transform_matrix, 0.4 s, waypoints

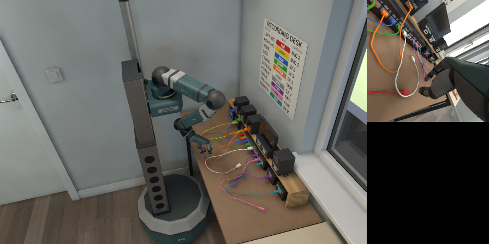R 234 -201 83, 10 -40 -91, 77 -55 33, 11, tips 15 28 124, 16 65 125, 7 44 74. Base. Camera -46 -1339 1219, 11 79 -60, 97 -21 -9
matrix: 0.631 0.769 0.103 0.234 0.734 -0.549 -0.400 -0.201 -0.251 0.329 -0.911 0.083; gripper: 0.011; thumb: 0.015 0.028 0.124; index: 0.016 0.065 0.125; middle: 0.007 0.044 0.074
base: 0.000 0.000 0.000

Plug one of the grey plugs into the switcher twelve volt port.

matrix: 0.313 0.950 0.024 0.232 0.777 -0.241 -0.581 -0.193 -0.546 0.200 -0.813 0.079; thumb: 0.016 0.029 0.124; index: 0.015 0.065 0.125; middle: 0.006 0.044 0.074
